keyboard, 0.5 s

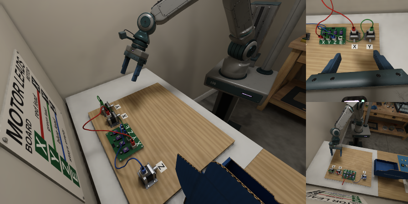R -129 325 557, -43 82 -37, -64 1 77, 83. Base. Camera 1397, -3 67 75, 100 5 0

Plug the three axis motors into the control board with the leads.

> d69 r24 s16 i2 q2 l2 z27
